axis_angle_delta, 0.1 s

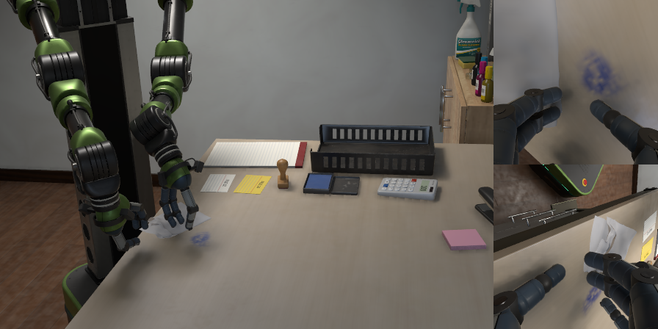R 684 -232 46, -39 56 -73, -46 56 68, 21, tips 0 -20 145, 12 18 146, -12 18 147. L 695 -122 44, 10 1 -100, 98 16 10, 30, tips 0 24 145, 12 -23 147, -12 -23 147. Camera 1964 -700 714, -80 48 -36, 53 84 -6

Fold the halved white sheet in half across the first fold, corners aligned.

right position: 0.0 0.0 0.0; gripper: 2.0; thumb: 0.0 0.0 0.0; index: 0.0 0.0 0.0; middle: 0.0 0.0 0.0
left position: -0.6 1.8 -0.7; rotation: 0.02 0.37 0.93 3.2; gripper: 3.0; thumb: 0.0 0.1 0.1; index: 0.0 0.0 0.0; middle: 0.0 0.0 0.0
